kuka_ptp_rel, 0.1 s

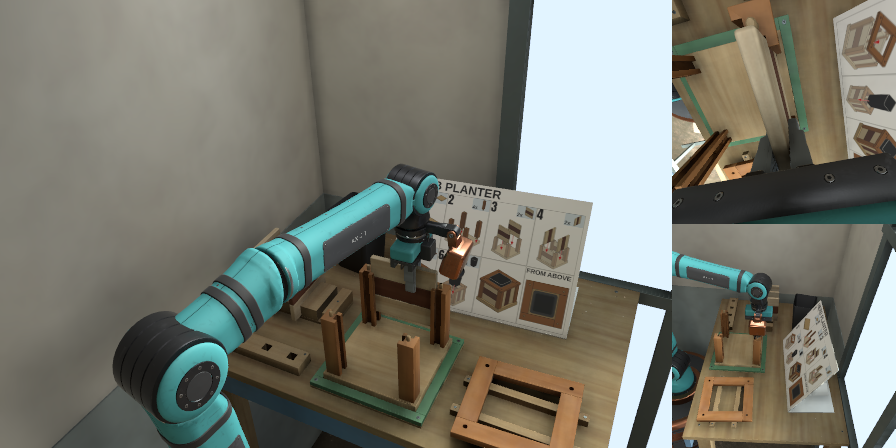R joints -5 -13 107 0 86 78, 524 37 171, 0 -1 -100, 96 29 0, 13. Camera -233 -598 958, 56 63 -54, 71 -70 -8

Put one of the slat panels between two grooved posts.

PTP_REL {A1 -0.05, A2 0.02, A3 1.02, A4 0.00, A5 -1.04, A6 0.06}
GRIP(0.0)
